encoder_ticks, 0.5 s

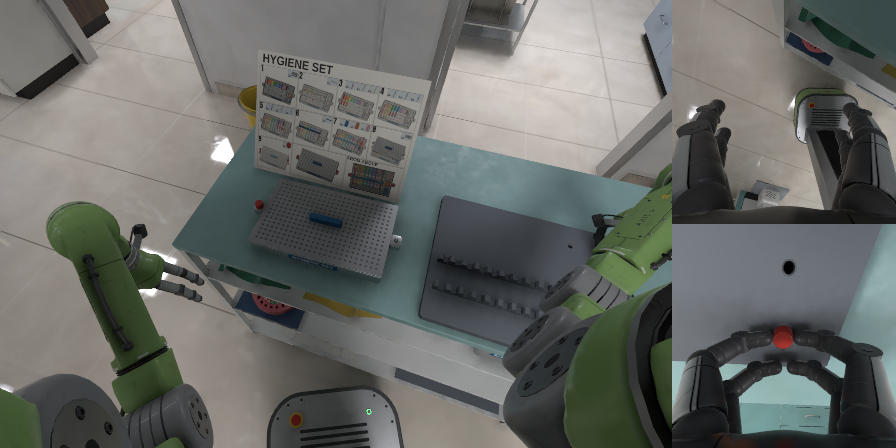R joints 55 33 17 56 130 128 97, 382 -673 879, -3 -10 -99, 95 -32 0, 20, tips 19 -18 131, 18 17 131, -18 10 131, -18 -10 131. L joints 25 -34 72 78 66 -155 132, 381 333 904, 0 0 -100, 0 -100 0, 126, tips 18 74 147, 18 -74 147, -18 -74 147, -18 74 147. Torso joints 720. Base. Head -6 57. Camera 102 -9 1553, 54 -5 -84, -10 -100 0
2679,2420,2237,2690,3522,3499,3147,20,19,-18,131,18,17,131,-18,10,131,-18,-10,131,2327,1664,2863,2932,2804,280,3548,126,18,74,147,18,-74,147,-18,-74,147,-18,74,147,720,0,0,2048,1984,2700

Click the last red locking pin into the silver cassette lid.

2679,2420,2237,2690,3522,3499,3147,0,19,-10,128,18,8,127,-18,-1,126,-18,1,126,2327,1664,2863,2932,2804,280,3548,126,18,74,147,18,-74,147,-18,-74,147,-18,74,147,720,0,0,2048,1984,2700
